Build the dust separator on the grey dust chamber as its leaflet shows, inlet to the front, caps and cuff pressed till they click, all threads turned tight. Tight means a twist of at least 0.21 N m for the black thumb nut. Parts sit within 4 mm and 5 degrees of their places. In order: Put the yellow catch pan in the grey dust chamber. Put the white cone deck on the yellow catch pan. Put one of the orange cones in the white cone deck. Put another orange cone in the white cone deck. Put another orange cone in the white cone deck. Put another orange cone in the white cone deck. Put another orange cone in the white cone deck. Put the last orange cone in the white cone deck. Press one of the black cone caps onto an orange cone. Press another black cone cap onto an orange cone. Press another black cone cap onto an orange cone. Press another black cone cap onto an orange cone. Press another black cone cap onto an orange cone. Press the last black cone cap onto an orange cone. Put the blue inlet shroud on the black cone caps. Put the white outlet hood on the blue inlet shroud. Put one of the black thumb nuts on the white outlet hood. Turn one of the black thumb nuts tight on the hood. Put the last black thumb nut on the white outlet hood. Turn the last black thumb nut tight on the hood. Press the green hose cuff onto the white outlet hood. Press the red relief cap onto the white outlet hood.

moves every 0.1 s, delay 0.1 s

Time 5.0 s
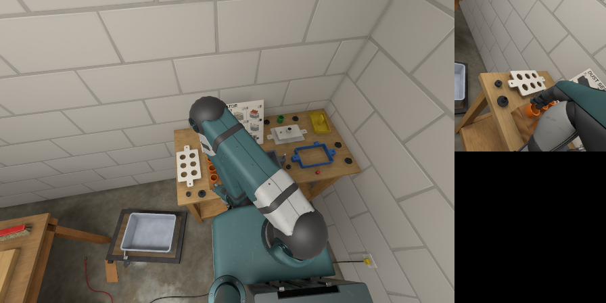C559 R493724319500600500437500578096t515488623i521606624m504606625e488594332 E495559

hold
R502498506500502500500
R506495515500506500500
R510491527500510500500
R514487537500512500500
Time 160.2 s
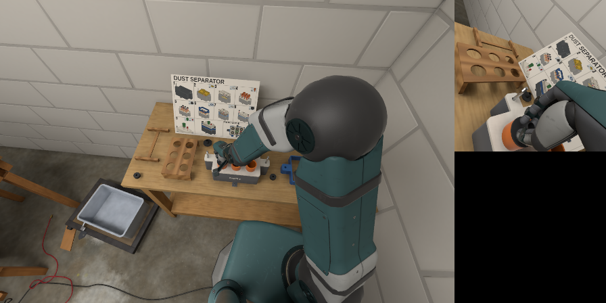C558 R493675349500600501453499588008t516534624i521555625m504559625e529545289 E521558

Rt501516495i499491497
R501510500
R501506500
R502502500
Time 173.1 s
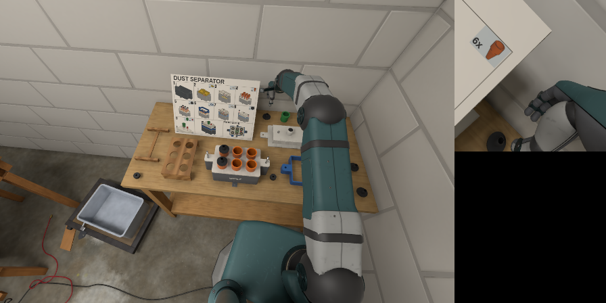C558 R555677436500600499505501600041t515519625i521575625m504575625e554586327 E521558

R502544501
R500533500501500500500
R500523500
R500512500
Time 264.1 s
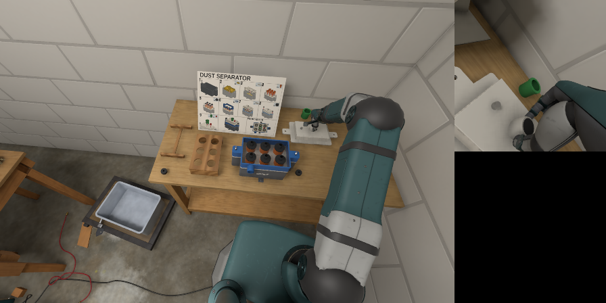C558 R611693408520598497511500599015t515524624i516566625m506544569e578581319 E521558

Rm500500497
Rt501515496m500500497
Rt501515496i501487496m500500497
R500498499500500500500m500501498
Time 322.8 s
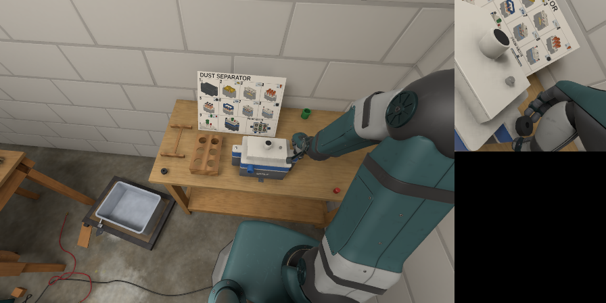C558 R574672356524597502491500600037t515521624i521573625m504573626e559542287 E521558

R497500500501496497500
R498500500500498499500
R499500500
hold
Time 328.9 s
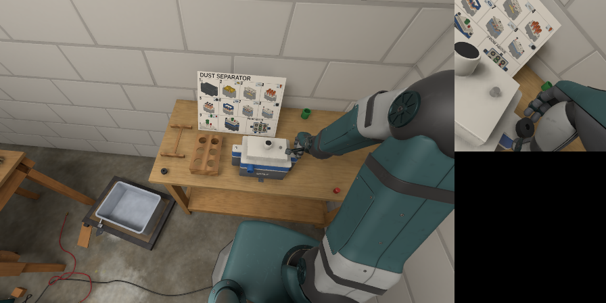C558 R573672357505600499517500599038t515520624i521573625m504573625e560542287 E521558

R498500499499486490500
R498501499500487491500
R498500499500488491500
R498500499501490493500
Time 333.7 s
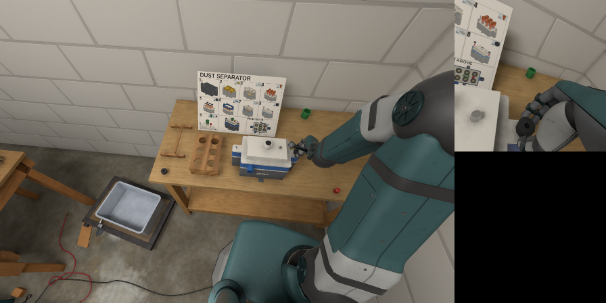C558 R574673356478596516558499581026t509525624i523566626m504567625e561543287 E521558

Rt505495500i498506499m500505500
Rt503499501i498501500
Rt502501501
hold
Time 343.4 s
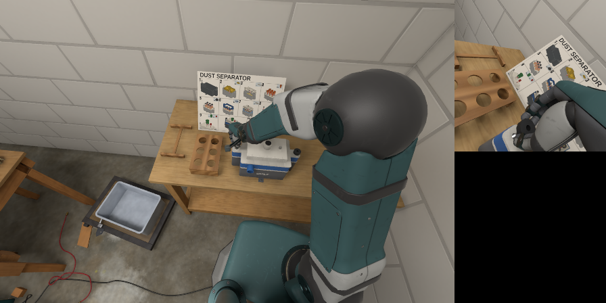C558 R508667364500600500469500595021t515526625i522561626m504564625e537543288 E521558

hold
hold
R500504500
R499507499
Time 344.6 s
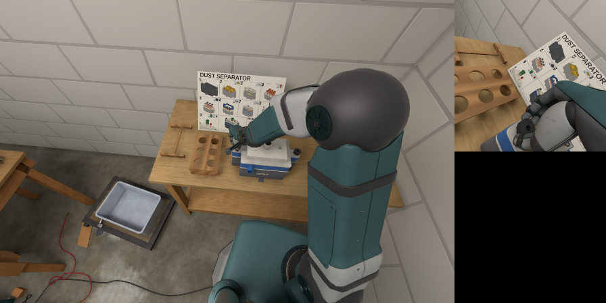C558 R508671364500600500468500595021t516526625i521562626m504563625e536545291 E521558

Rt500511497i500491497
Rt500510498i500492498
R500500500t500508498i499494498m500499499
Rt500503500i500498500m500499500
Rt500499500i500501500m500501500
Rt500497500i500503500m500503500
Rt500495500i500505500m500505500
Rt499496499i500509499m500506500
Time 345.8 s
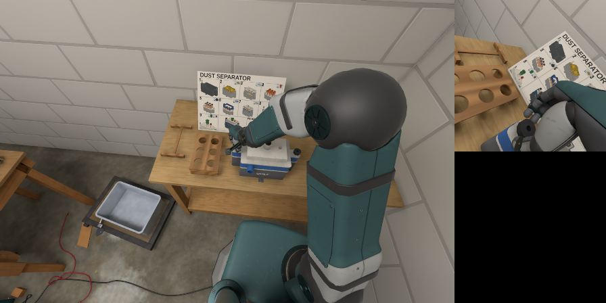C558 R508671364500600500468500595034t516522624i521571625m504570625e536545291 E521558

R513500503500503500500i500499500
R514499504500503500500
R512499504500503500500
R508500503
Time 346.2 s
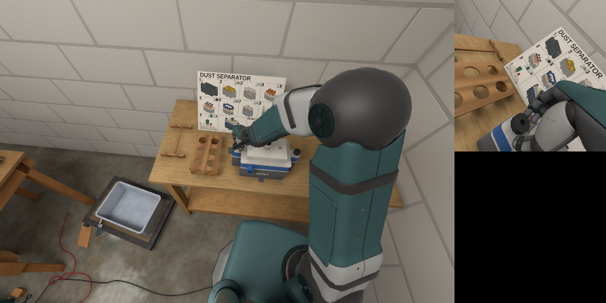C558 R512671365500600500472500596033t515523624i521570626m504570625e537545291 E521558

hold
R501500500
hold
R500500501
R497500509
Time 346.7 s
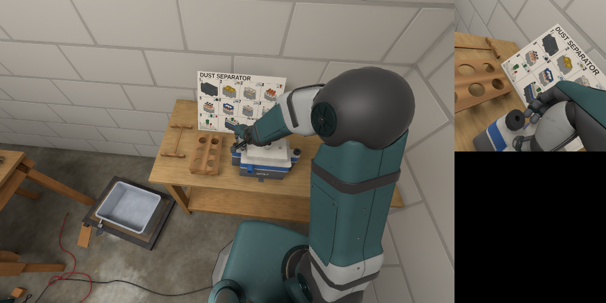C558 R514671365500600500473500596032t515523624i521570625m504570625e538545292 E521558

R492500515
R487499506500498500500
R484499493500496500500
R479499492501495500500t505503500
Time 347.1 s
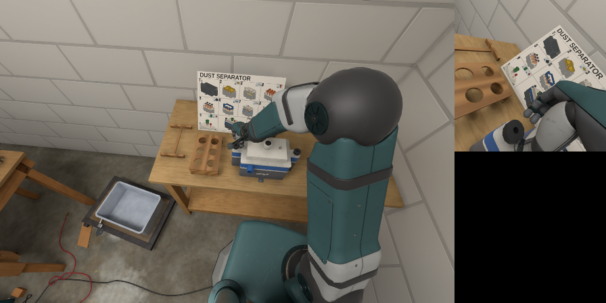C558 R510671368500600500471500596035t509520624i521570625m504570625e537547293 E521558

R476499497501495500500t508505500
R483500494t510509500
R494500484500498501500t507513499
R502499476t503509499
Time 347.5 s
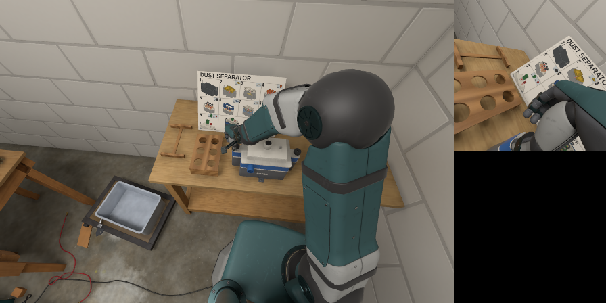C558 R504671365500600500466500594034t517522625i521570625m504570625e534546292 E521558

R506499476t499501500
R512500492500502500500t497498500
R519501507499504500500t497497500
R527502508499506500500t498498500m499493499
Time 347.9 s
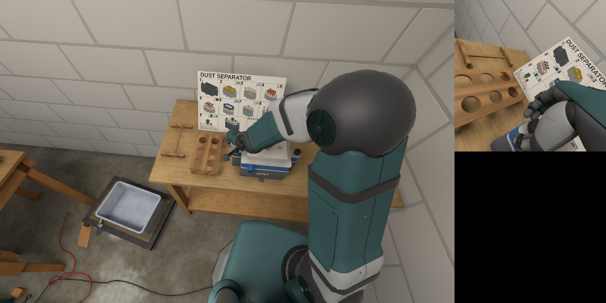C558 R507671359500600501467499594034t516525624i521570625m505577626e536544288 E521558

R529501504499507500500m499491498
R519501508m499492498
R506501516i499490499m500498500
R497501522i499492498m500501500
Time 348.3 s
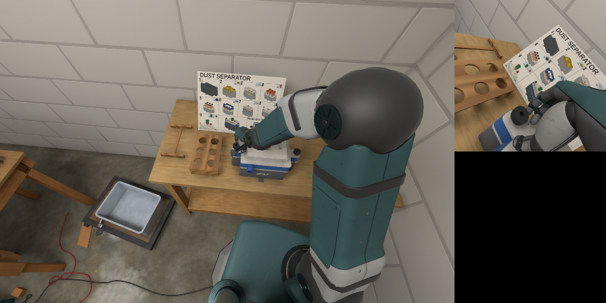C558 R514671363500600500473500596032t515524624i521573626m504568624e538544290 E521558

R492500522i500498499
R489500507500498500500i500501500m500502500
R485499493501496500500
R479500492501495500500t504503500
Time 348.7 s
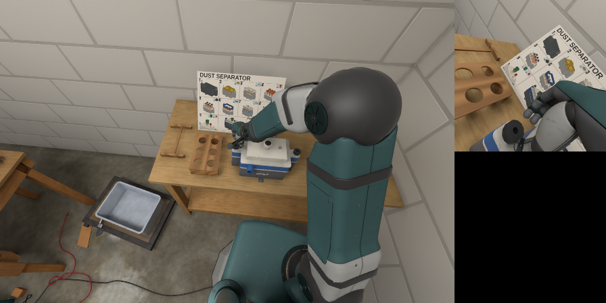C558 R510671368500600500472500596033t510521624i521569625m504570625e536547293 E521558

R476500497500495500500t508504500
R482500493500496500500t511509500
R493500484t509513499
R503500476t504509499
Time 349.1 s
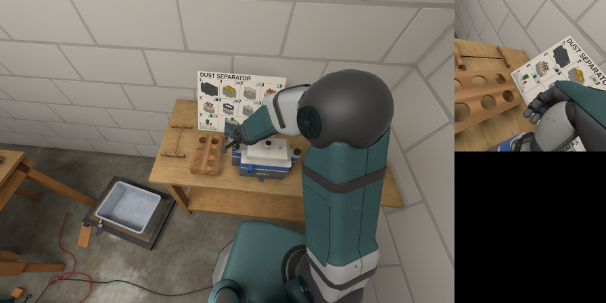C558 R504671364500600500465500594034t516521625i521570625m504570625e534546292 E521558

R507499477t499501500
R511500492500502500500t497498500
R518501506499504500500m500495499
R526501507499506500500t498498500m500492498
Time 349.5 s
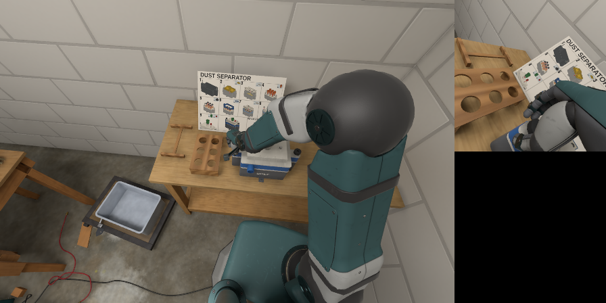C558 R507671359500600501467499594034t517525624i521570625m504577626e536544288 E521558

R529501504500507500500m500491498
R520501508m500492498
R506501516i499491499m500498500
R496500523i499492499m500501501
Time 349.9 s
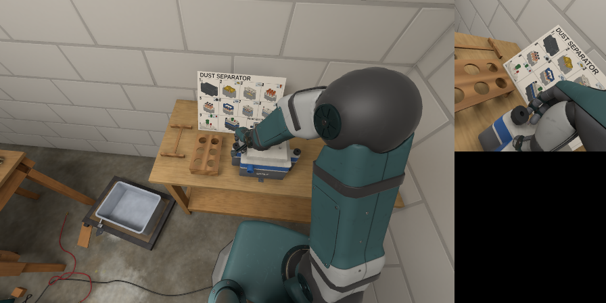C558 R514671363500600501473499596032t515523624i521573626m504568624e538544290 E521558

R492500522i500498500m500502501
R489500507500498500500i500501500
R485500493500496500500m500501500
R479500492500495500500t504503500
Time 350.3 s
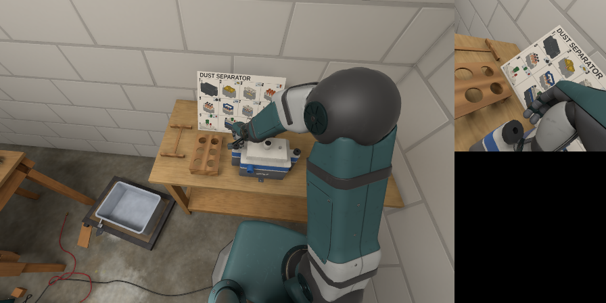C558 R510672368500600500471500596034t510521624i521569625m504570625e536547294 E521558

R476500497500495500500t508504500
R482500493t511509500
R493500484501498501500t509514499
R503500476t504510499
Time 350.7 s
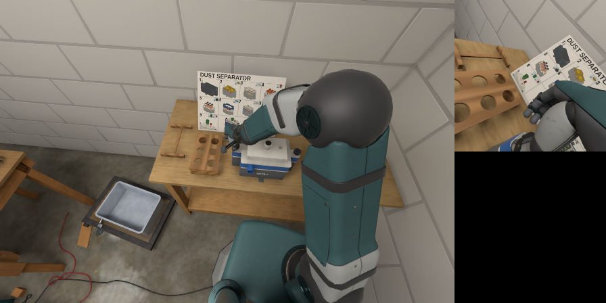C558 R504672365500600500466500594034t516521624i521570625m504570625e534547292 E521558

R507499476500499500500t499501500
R511500492499502500500t497498500
R518501506499505500500
R527501508499506500500t498498500m499493498
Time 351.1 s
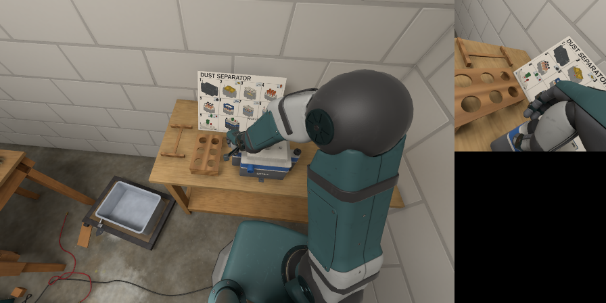C558 R507671359500600501467499594034t517525624i521570625m505577626e536544289 E521558

R530501504499506500500m499491498
R519501508500505500500m499492498
R506501514500502500500i499491499m500498500
R500501513i499492499m500501500
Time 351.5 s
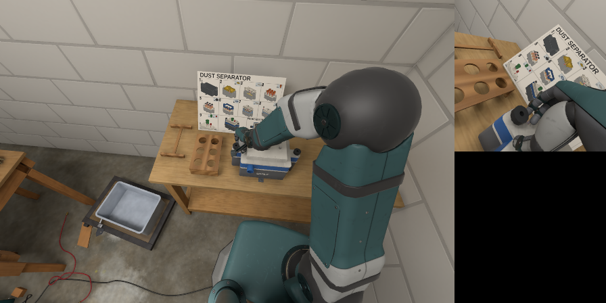C558 R514672363499600501474499596032t515524624i521573626m504568624e538544290 E521558

Ri500498500m500503501
hold
R501499500i500502500
R500500502
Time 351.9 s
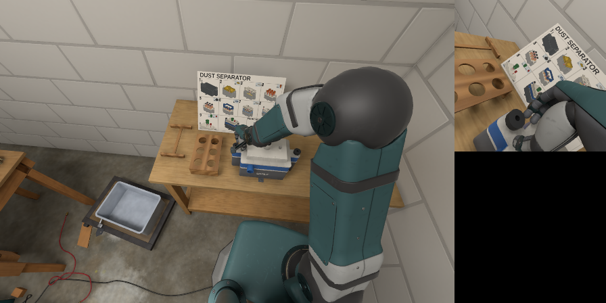C558 R514672365500600500474500596031t515523624i521569625m504570625e538545292 E521558

R496500510i500501500
R493499515
R488499506500498500500
R484500493500496500500
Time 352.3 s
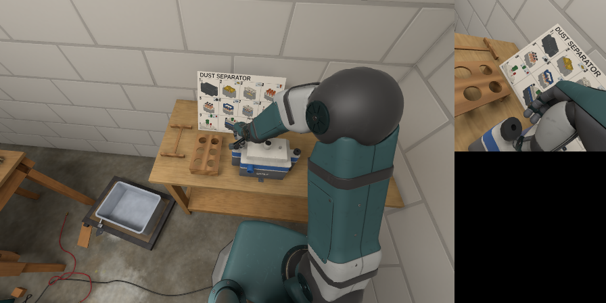C558 R512672369500600500473500596034t514522624i521570625m504571625e537547293 E521558

R479500492500495500500
R476500497500495500500t509503501
R483500493500496500500t511508500
R493500484t510514500
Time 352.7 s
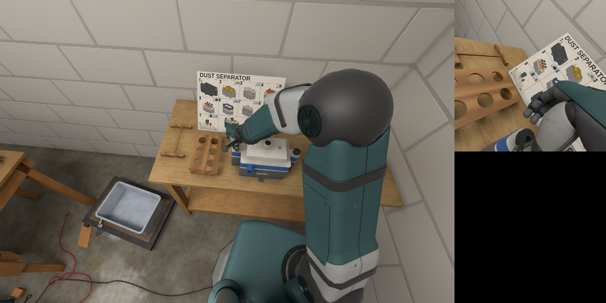C558 R504672367500600500466500594041t513514625i521570625m504571625e534547293 E521558

R502500476t505511499
R507499476t499502500
R512500492500502500500t497498500
R518501506500504500500m500495499
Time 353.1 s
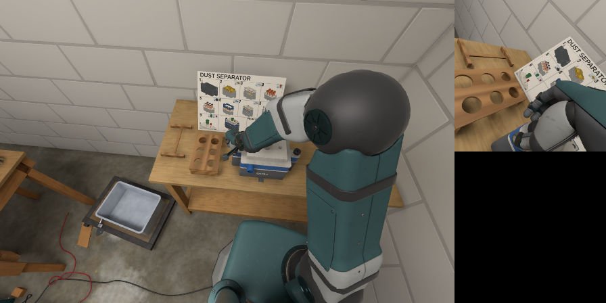C558 R505671358500600501465499594032t518526624i521570625m504577627e535544289 E521558

R526502508499506500500m500491498
R529501504499507500500t499499500m500490498
R519501508t499499500m500492498
R506500516i499491499m500499500
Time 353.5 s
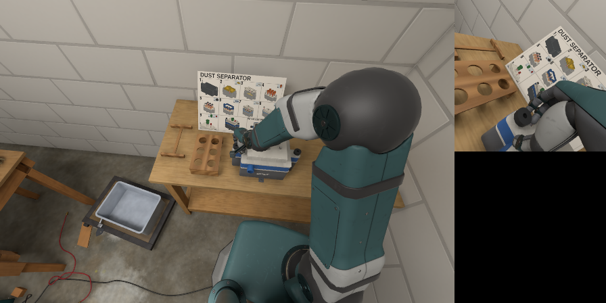C558 R514672361500600500473500596034t516524624i522577626m504569625e538544290 E521558

R497500523i499492499m500502500
R492500522i500498500
R488500507500498500500
R485500493501496500500i500502500
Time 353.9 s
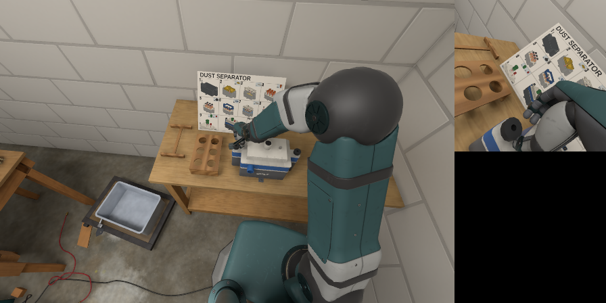C558 R512672369500600499473501596033t513521625i521569625m504570625e537547294 E521558

R479500492501495500500t504503500
R476500496500495500500t509503500i500501500
R482500492500496500500t512509500
R493500484t510514499
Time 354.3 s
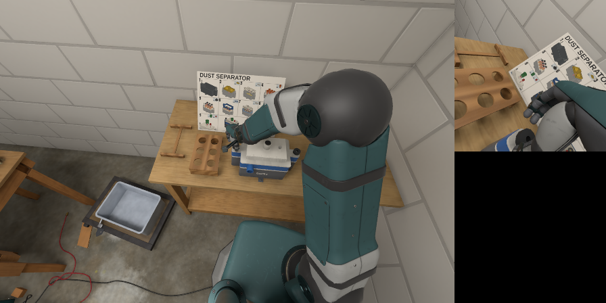C558 R504672367500600500466500594040t513515625i521570625m504570625e534547294 E521558

R503500477t504510499
R507499477t499501500
R511500492500502500500t497498500
R518501505500504500500t496497500
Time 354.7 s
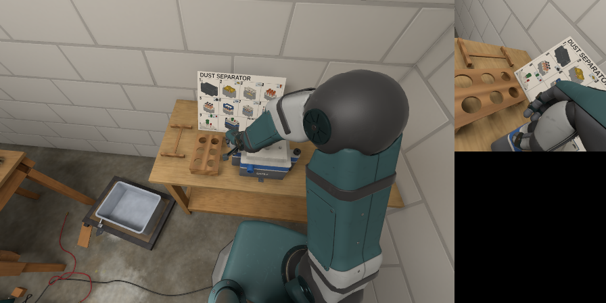C558 R505671359500600500465499594032t518526624i521570625m504576626e535544289 E521558

R527501507499506500500m499493499
R530501504499507500500m499491498
R519501508m500492498
R506501516500502500500i499490499m500498500
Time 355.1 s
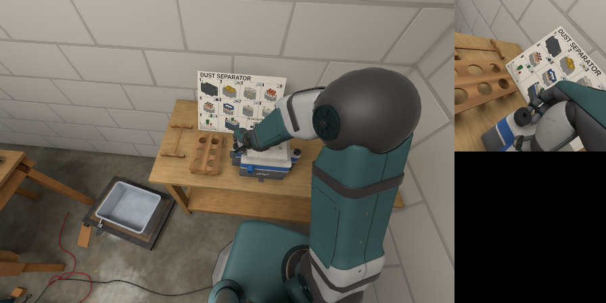C558 R514672361500600500473500596035t515524624i522578626m504569625e538544290 E521558

R496500523i499492499m500502501
R492500522500499500500i500498500
R488500507500497500500i500501500
R485500493500496500500
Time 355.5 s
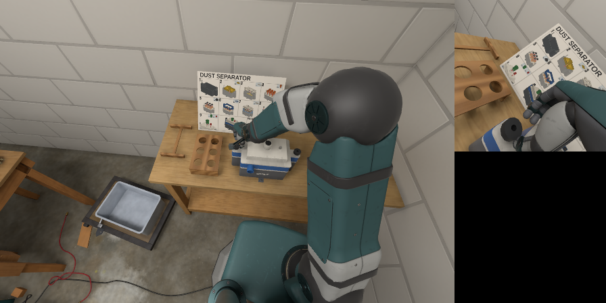C558 R512672369500600500473500596033t513522624i521569625m504570625e537547294 E521558

R479500492500495500500t504502500
R476500497500495500500t509503501
R482500493501497501500t512508501
R493500484501498501500t511514500
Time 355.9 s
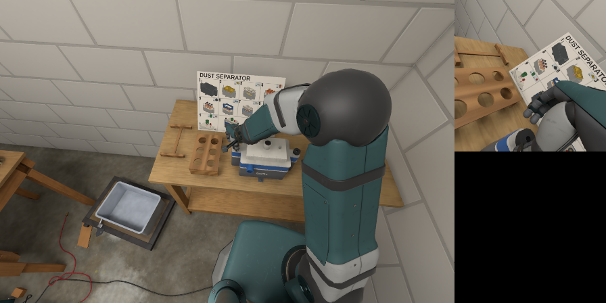C558 R504672367501600500466500594041t512514625i521570625m504570625e534547294 E521558

R503500476t505510499
R507499476t499502499
R511500492500502500500t496498500
R518501506499505500500
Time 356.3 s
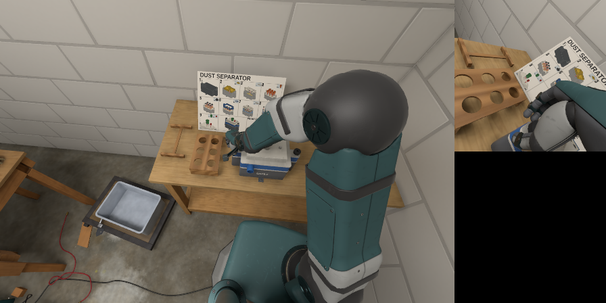C558 R505672359500600501465499594032t518526624i521570625m504576627e535545289 E521558

R527501508499507500500t498498500m500492498
R529500504499507500500m499491498
R519501508m500492498
R507501515i499491499m500499499
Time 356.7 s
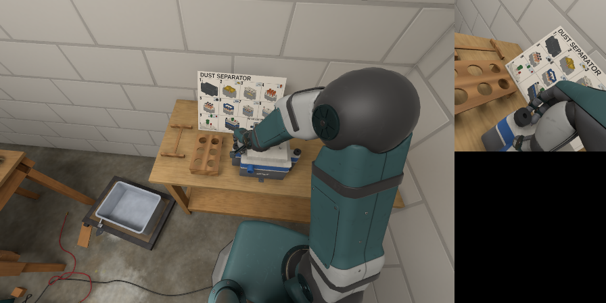C558 R514672361499600500473500596035t515523624i522577626m504569625e538544290 E521558

R501500514i499492499m500502500
R500500506i500498500
Ri500501500
hold
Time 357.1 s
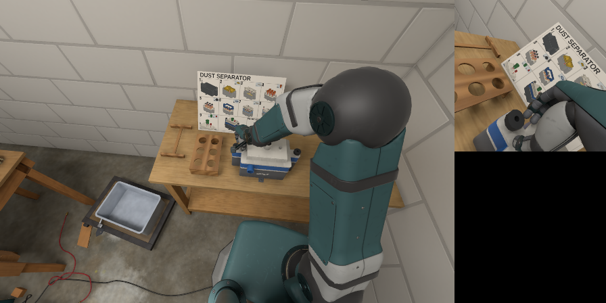C558 R514672366500600500474500596031t515523624i521569625m504570625e538546292 E521558

R500500502
R496500510
R492500515500499500500
R488500505500498500500
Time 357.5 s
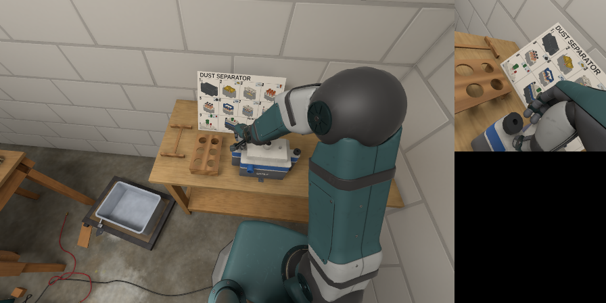C558 R513672368500600500474500596032t515523624i521570625m504570625e538546293 E521558

R484500492500496500500
R479500492501495500500
R476500497501495500500t508503500
R483500493500497501500t511509500
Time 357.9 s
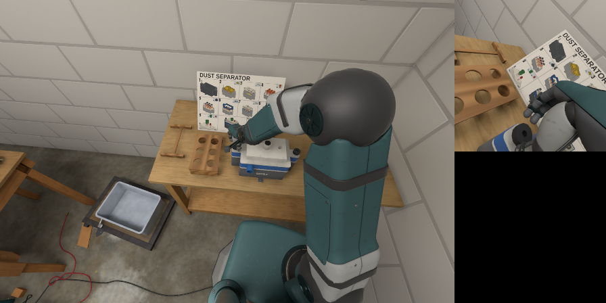C558 R506672367500600500468500595041t508514624i521570625m504570625e535547294 E521558

R493500484500498501500t509513499
R502500476t504510499
R507500477t499501500
R512500492500502500500t497498500
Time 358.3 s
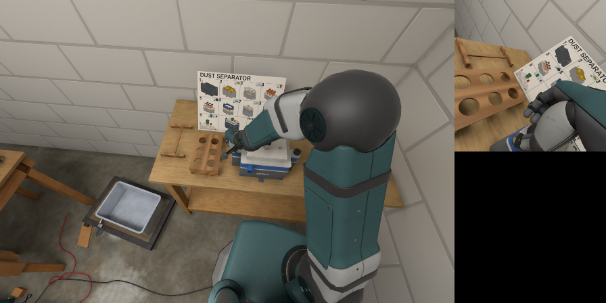C558 R504672360500600501465499594030t518526624i521570625m504572625e534545291 E521558

R518501506499504500500
R526501507499506500500m500492499
R529501504499507500500m499490498
R520501508m500491498
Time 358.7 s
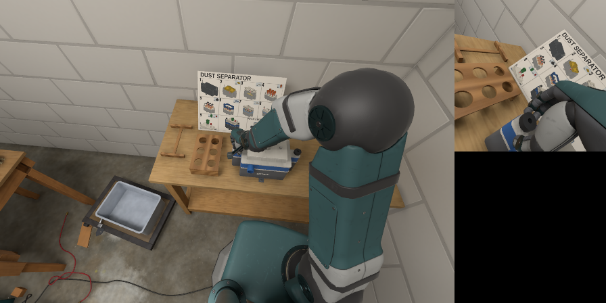C558 R511672361500600500471499596036t516524624i522578626m504573626e537545290 E521558

R507500517500502500500i498490499m500498499
R497500523i499491499m500502500
R492501521500499500500i500498500m500503501
R488500507500497500500
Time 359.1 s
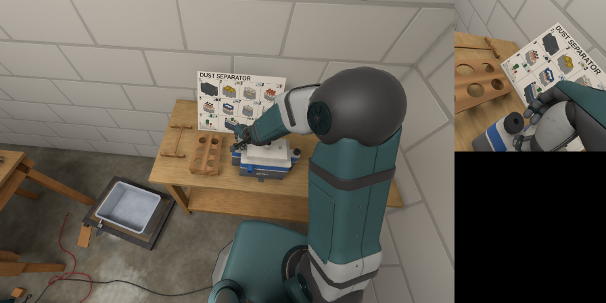C558 R513672368500600500474500596030t516524624i521568625m504569624e538546293 E521558

R485499493500496500500i500502500
R479499493500495500500
R476499497500495500500t508503501i500501500
R482500493501497501500t510509500
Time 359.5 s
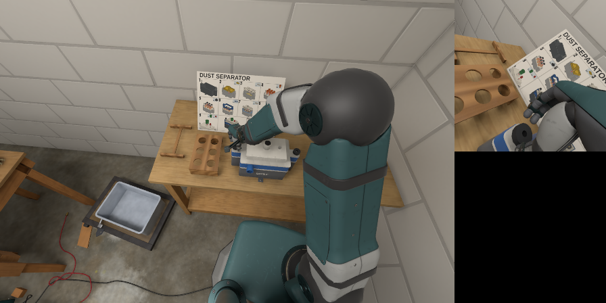C558 R506673367501600499468501595041t508514624i521570625m504570625e535547294 E521558

R493500484501498501500t510514500
R502500476
R507499477t500501500
R512499492500502500500t497498500
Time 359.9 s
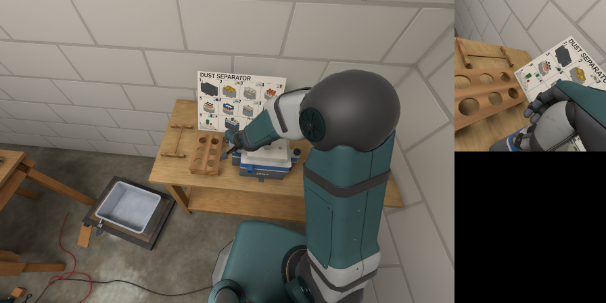C558 R504672360500600501465499594029t518526624i521570625m504571625e534546291 E521558

R518501506499505500500
R526501508499507500500m499493498
R531501505499507500500m499491498
R522500509m499490498
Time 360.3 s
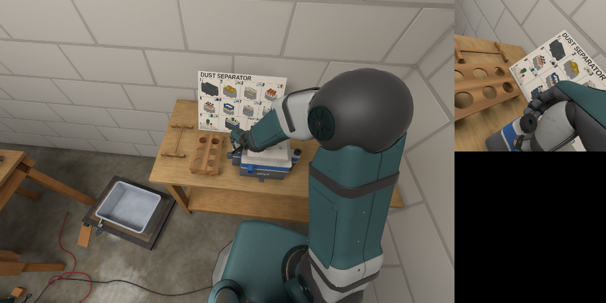C558 R511672361500600500471499596036t515524624i523576626m504575626e537545290 E521558

R509501517i497490499m500496499
R497500523i499492499m500501500
R492500521i500498500
R489499507500498500500m500502501
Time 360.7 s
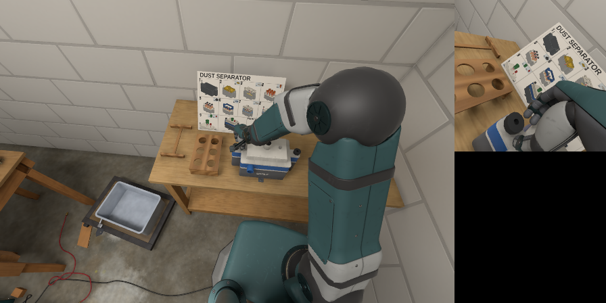C558 R513672368500600500473500596030t515524624i521569625m504569625e538546293 E521558

R485500493501496500500i500501500
R479500492501495500500i500501500
R476500496500495500500t509502500
R482499490500497500500t517503501
